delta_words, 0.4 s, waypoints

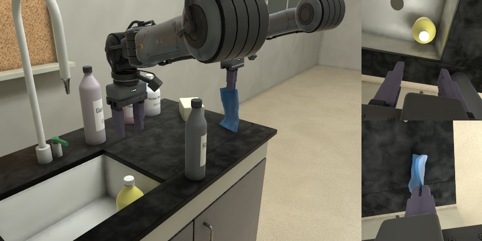R 198 331 1144, 0 100 0, 64 0 77, 2. L -135 324 725, 0 100 0, 64 0 77, 55. Base. Camera 503, 0 39 92, 100 0 0

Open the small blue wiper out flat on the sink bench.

R right 12 up 21 away 11 tipaway 0 close 2 L right 0 tipaway 0 B500501500
